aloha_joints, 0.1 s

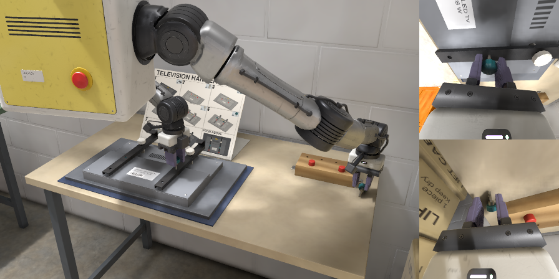R joints 10 57 -14 52 64 -69 -4, 364 -699 854, 0 -1 -100, 36 93 -1, 26. L joints 74 -8 -124 97 68 -62 0, 292 -113 906, 0 0 -100, 91 -42 0, 27. Torso joints 502. Base. Camera -749 -486 1531, 87 22 -45, 24 -97 -1
[1.290, -0.144, -2.163, 1.689, 1.187, -1.081, 0.006, 0.29, 0.174, 0.990, -0.250, 0.913, 1.116, -1.203, -0.076, 0.28, 0.502, 0.000, 0.000, 0.000]

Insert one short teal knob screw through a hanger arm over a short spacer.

[1.279, -0.146, -2.169, 1.676, 1.181, -1.076, 0.002, 0.00, 0.175, 0.990, -0.250, 0.912, 1.116, -1.203, -0.076, 0.28, 0.502, 0.000, 0.000, 0.000]
